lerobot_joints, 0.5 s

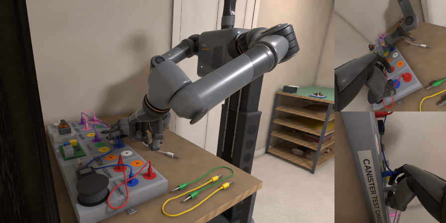R joints 72 4 -118 63 5 -81 88, 635 62 57, 61 -55 -57, 79 44 42, 6, tips 16 30 108, 25 62 109, 6 44 70, -13 41 63. L joints 62 73 -85 56 -34 68 80, 594 381 155, 0 0 -100, -24 97 0, 9, tips 17 -28 107, 26 -64 109, 6 -44 75, -13 -40 67. Torso joints 753. Base. Camera 762 864 408, -40 -87 -28, -91 41 4
{"right_j1.pos": 71.7, "right_j2.pos": 3.9, "right_j3.pos": -117.6, "right_j4.pos": 62.5, "right_j5.pos": 5.4, "right_j6.pos": -81.5, "right_j7.pos": 88.4, "right_grip.pos": 6, "right_thumb_x.pos": 16.0, "right_thumb_y.pos": 30.3, "right_thumb_z.pos": 107.5, "right_index_x.pos": 25.3, "right_index_y.pos": 61.6, "right_index_z.pos": 108.6, "right_middle_x.pos": 5.6, "right_middle_y.pos": 43.6, "right_middle_z.pos": 70.4, "right_ring_x.pos": -13.2, "right_ring_y.pos": 40.6, "right_ring_z.pos": 63.3, "left_j1.pos": 61.7, "left_j2.pos": 73.0, "left_j3.pos": -85.4, "left_j4.pos": 55.6, "left_j5.pos": -33.7, "left_j6.pos": 68.0, "left_j7.pos": 80.2, "left_grip.pos": 10, "left_thumb_x.pos": 17.4, "left_thumb_y.pos": -28.2, "left_thumb_z.pos": 107.0, "left_index_x.pos": 25.5, "left_index_y.pos": -64.3, "left_index_z.pos": 108.9, "left_middle_x.pos": 5.6, "left_middle_y.pos": -44.0, "left_middle_z.pos": 75.1, "left_ring_x.pos": -13.1, "left_ring_y.pos": -40.1, "left_ring_z.pos": 66.6, "t1.pos": 752.6, "forward.pos": 0.0, "left.pos": 0.0, "turn_left.pos": 0.0}

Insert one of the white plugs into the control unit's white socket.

{"right_j1.pos": 73.4, "right_j2.pos": 6.0, "right_j3.pos": -116.0, "right_j4.pos": 66.4, "right_j5.pos": 5.3, "right_j6.pos": -82.9, "right_j7.pos": 86.8, "right_grip.pos": 10, "right_thumb_x.pos": 17.0, "right_thumb_y.pos": 28.5, "right_thumb_z.pos": 107.5, "right_index_x.pos": 25.5, "right_index_y.pos": 65.3, "right_index_z.pos": 108.6, "right_middle_x.pos": 5.6, "right_middle_y.pos": 44.2, "right_middle_z.pos": 75.8, "right_ring_x.pos": -13.3, "right_ring_y.pos": 40.5, "right_ring_z.pos": 66.8, "left_j1.pos": 61.7, "left_j2.pos": 72.9, "left_j3.pos": -85.4, "left_j4.pos": 55.3, "left_j5.pos": -33.7, "left_j6.pos": 68.1, "left_j7.pos": 80.2, "left_grip.pos": 10, "left_thumb_x.pos": 17.3, "left_thumb_y.pos": -28.3, "left_thumb_z.pos": 107.0, "left_index_x.pos": 25.6, "left_index_y.pos": -64.9, "left_index_z.pos": 108.9, "left_middle_x.pos": 5.6, "left_middle_y.pos": -44.0, "left_middle_z.pos": 75.0, "left_ring_x.pos": -13.2, "left_ring_y.pos": -40.1, "left_ring_z.pos": 66.9, "t1.pos": 752.4, "forward.pos": 0.0, "left.pos": 0.0, "turn_left.pos": 0.0}
